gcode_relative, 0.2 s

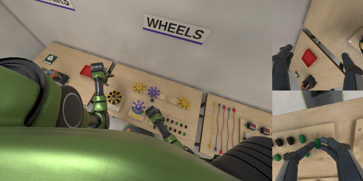R 267 -123 56, 0 -4 -100, 18 98 -4, 11, tips 0 -15 145, 12 14 146, -12 13 147. L 488 404 217, 51 23 -83, -75 -34 -56, 126, tips 0 75 145, 12 -74 147, -12 -74 147. Base. Camera 90 17 1033, 39 11 -91, 27 -96 0

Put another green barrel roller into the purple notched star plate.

T1 G91 G1 X11.5 Y38.7 Z28.3 A5.3 B-3.0 C0.3 S0.0
